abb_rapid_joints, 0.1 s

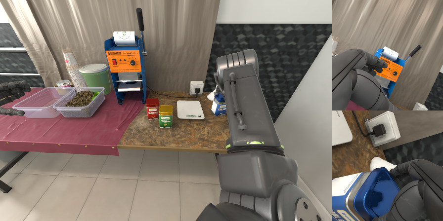R joints -51 138 -50 61 -126 -15 -74, 409 -795 127, -17 -40 -90, 84 -54 9, 76, tips 13 -4 104, 21 85 104, 5 85 106, -8 36 47, -18 35 43. L joints 56 17 -18 87 95 -55 28, 588 24 350, -21 -97 -16, -88 25 -39, 81, tips 13 10 103, 18 -89 104, 3 -89 105, -11 -90 102, -24 -88 86. Torso joints 574. Camera 119 -61 513, 61 -55 -57, -67 -74 0
T_ROB_R: MoveAbsJ [-51.2,138.1,-49.7,60.9,-125.6,-14.9,-73.8], vmax, fine, tool0;
T_ROB_R: g_MoveTo 75.7;
T_ROB_R: Set_thumb [12.6,-3.5,104.2];
T_ROB_R: Set_index [20.6,84.7,104.5];
T_ROB_R: Set_middle [5.1,84.9,105.5];
T_ROB_R: Set_ring [-8.3,35.9,47.2];
T_ROB_R: Set_little [-18.3,34.6,43.1];
T_ROB_L: MoveAbsJ [55.6,17.2,-17.9,87.4,95.1,-54.8,28.0], vmax, fine, tool0;
T_ROB_L: g_MoveTo 80.6;
T_ROB_L: Set_thumb [12.6,10.3,103.3];
T_ROB_L: Set_index [17.8,-89.0,104.3];
T_ROB_L: Set_middle [3.4,-89.5,105.3];
T_ROB_L: Set_ring [-10.6,-90.1,102.1];
T_ROB_L: Set_little [-23.6,-87.9,85.7];
Set_torso [574.3];

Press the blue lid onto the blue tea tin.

T_ROB_R: MoveAbsJ [-54.0,137.3,-50.3,57.3,-125.6,-18.2,-71.3], vmax, fine, tool0;
T_ROB_R: g_MoveTo 60.5;
T_ROB_R: Set_thumb [15.6,41.8,98.2];
T_ROB_R: Set_index [18.8,57.7,105.5];
T_ROB_R: Set_middle [4.4,63.0,104.5];
T_ROB_R: Set_ring [-8.4,35.3,47.7];
T_ROB_R: Set_little [-17.9,34.3,43.4];
